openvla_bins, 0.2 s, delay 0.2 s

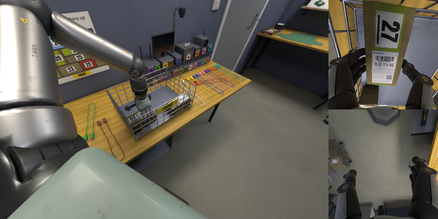R 454 61 241, 0 66 75, -54 -63 55, 126, tips 0 -75 145, 23 74 147, 0 74 147, -23 74 147. L -119 31 692, -3 66 75, -61 -60 51, 77, tips 0 49 145, 23 -46 146, 0 -46 146, -23 -46 146. Base. Head 29 49. Camera 615, 0 -66 -75

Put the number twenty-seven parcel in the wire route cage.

128 128 128 128 128 128 255 128 128 128 128 128 128 128 128 128 128 128 128 127 127 126 125 131 126 166 128 127 128 128 128 128 128 128 128 128 128 128 128 128 128 128 128
